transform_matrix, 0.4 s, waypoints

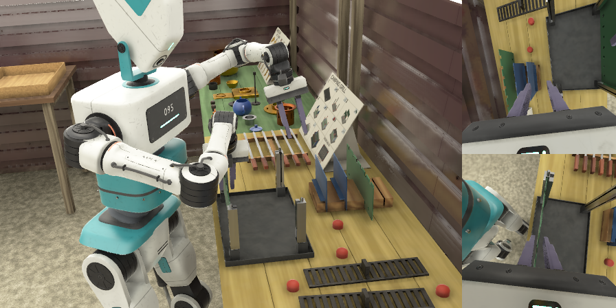R 243 133 162, -18 30 -94, 87 49 0, 22. L 405 339 275, 25 0 -97, -84 -49 -21, 42. Base. Camera 859 -1118 920, -39 82 -43, 91 40 -6
right matrix: -0.461 0.870 -0.175 0.243 0.816 0.494 0.301 0.133 0.348 -0.004 -0.937 0.162; gripper: 0.022
left matrix: 0.479 -0.843 0.246 0.405 -0.870 -0.493 0.003 0.339 0.119 -0.215 -0.969 0.275; gripper: 0.042
base: 0.000 0.000 0.000

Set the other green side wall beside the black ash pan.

right matrix: -0.427 0.890 -0.159 0.246 0.842 0.456 0.290 0.123 0.331 -0.010 -0.944 0.205; gripper: 0.038
left matrix: 0.464 -0.855 0.233 0.445 -0.870 -0.489 -0.063 0.364 0.168 -0.174 -0.970 0.268; gripper: 0.030
